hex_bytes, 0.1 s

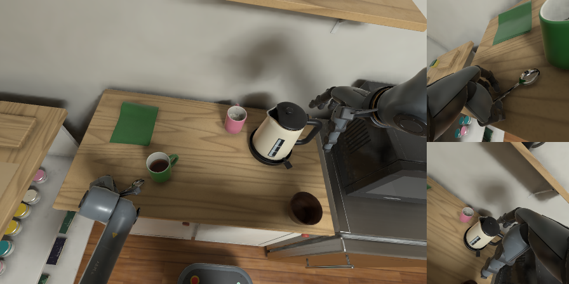R 295 378 289, 0 100 0, 7 0 100, 96, tips 17 -13 122, 29 106 123, 6 107 125, -18 107 121. L -250 758 217, 6 99 -9, 56 -10 -82, 8, tips 17 -29 108, 25 -64 110, 6 -43 75, -13 -41 66. Camera 767, 10 86 51, 99 -11 0

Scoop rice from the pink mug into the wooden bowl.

8008008008008008000008008008008008008008008008008008008008017FF81E800800800EA2800800800800800800800800800800800800
